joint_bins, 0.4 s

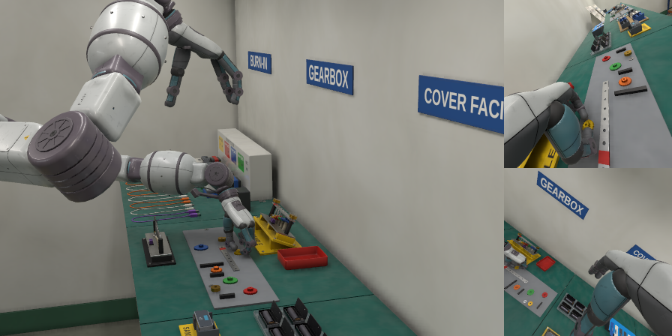R joints 112 60 -48 117 -104 105 -131, 630 -289 538, 0 0 -100, 100 0 0, 119, tips 21 -14 152, 30 130 154, 6 130 155. L joints 81 32 -64 71 89 -58 -43, 834 101 10, -2 -5 -100, -38 93 -4, 10, tips 24 -37 133, 26 -80 136, 8 -54 93. Torso joints 473. Base. Camera 266 -1655 691, 32 92 -22, 94 -34 -2

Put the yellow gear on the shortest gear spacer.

128 128 128 128 128 128 128 255 128 128 128 128 128 128 128 128 128 128 128 128 128 128 128 128 5 128 124 128 128 132 128 128 128 128 128 128 128 128
